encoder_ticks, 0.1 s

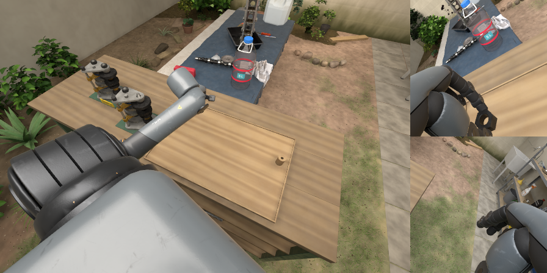R joints 5 136 -28 134 70 -17 63, 486 -380 331, 0 0 -100, 100 0 0, 96, tips 17 -13 122, 29 106 123, 6 107 125, -18 107 121. L joints -12 35 4 124 13 -80 41, 471 426 203, 1 0 -100, -87 -49 -1, 10, tips 15 -26 123, 25 -62 125, 6 -44 63, -13 -42 57. Torso joints 815. Base. Head 43 54. Camera 103 50 720, 43 40 -81, 68 -73 0
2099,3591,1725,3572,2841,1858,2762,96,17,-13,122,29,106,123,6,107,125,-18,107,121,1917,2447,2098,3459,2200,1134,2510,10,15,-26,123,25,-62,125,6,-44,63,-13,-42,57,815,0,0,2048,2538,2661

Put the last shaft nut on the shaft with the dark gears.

2101,3592,1724,3573,2840,1858,2763,96,17,-13,122,29,106,124,6,107,125,-18,107,121,1912,2449,2167,3441,2199,1108,2534,0,20,-43,119,24,-46,119,6,-44,63,-13,-42,56,815,0,0,2048,2538,2661
